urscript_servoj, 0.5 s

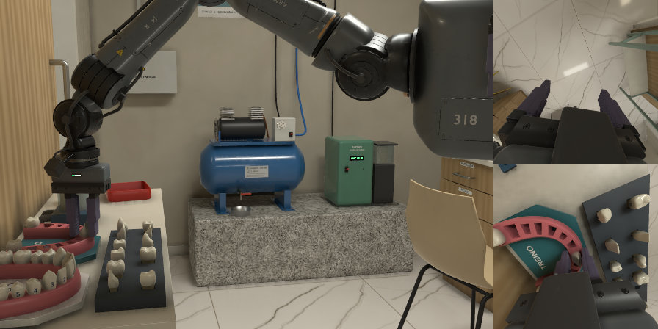R joints -21 128 -43 90 -21 35 -99, 290 -713 49, 0 0 -100, -41 91 0, 25. L joints 158 13 -114 118 -48 55 -158, 321 12 320, 0 0 -100, 0 -100 0, 94. Torso joints 548. Base. Camera 1015 -56 333, -90 -40 -17, -41 91 0
servoj([-0.3688, 2.2289, -0.7427, 1.5673, -0.3691, 0.6086, -1.7198]) # right
rq_move(188) # right
servoj([2.7543, 0.2280, -1.9908, 2.0535, -0.8399, 0.9555, -2.7638]) # left
rq_move(0) # left
set_torso([0.548])
set_base([0.000, 0.000, 0.0000])

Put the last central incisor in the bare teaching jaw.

servoj([-0.3081, 2.2909, -0.7822, 1.5978, -0.3754, 0.6601, -1.7347]) # right
rq_move(180) # right
set_base([0.000, 0.000, 0.0002])
